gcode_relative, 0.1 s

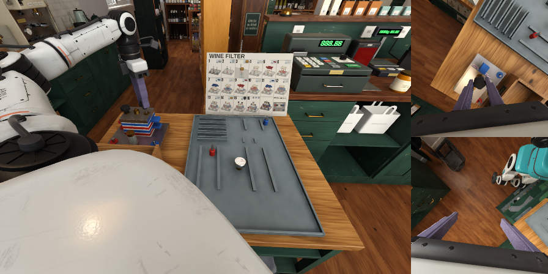R 360 -421 419, 0 0 -100, 0 100 0, 128. L 269 686 169, 0 0 -100, 6 -100 0, 35. Base. Head 54 41. Camera 119 68 506, 44 61 -66, 81 -59 0

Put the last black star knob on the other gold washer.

T2 G91 G1 X0.3 Y-0.2 Z-3.0 A0.0 B0.0 C0.0 S0.0
